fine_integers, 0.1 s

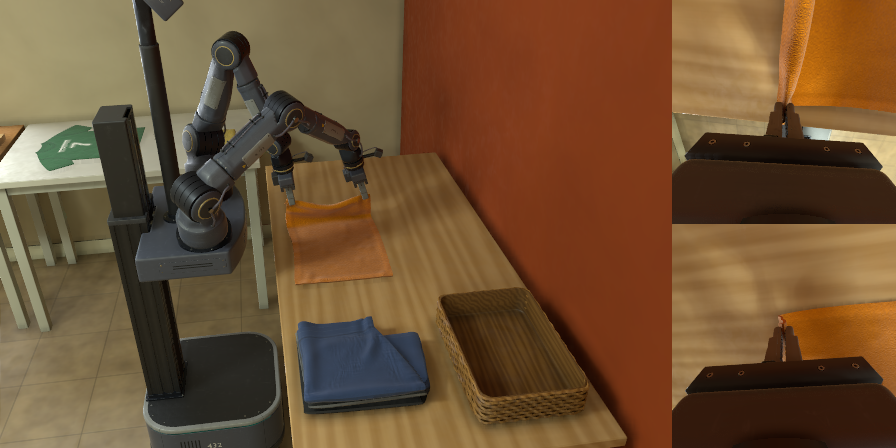R 579 115 103, 28 9 -96, 0 -100 -10, 4. L 331 116 104, 14 9 -99, 0 -100 -9, 4. Base. Camera 256 -1776 1111, 10 86 -50, 99 -13 -3
57864,11501,10343,-30141,209,-4274,425,33092,11584,10429,-30428,142,-2176,437,0,0,0

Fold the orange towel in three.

58049,9188,10614,-29689,334,-3877,317,33229,9126,10742,-29882,82,-1814,217,1,4,-2
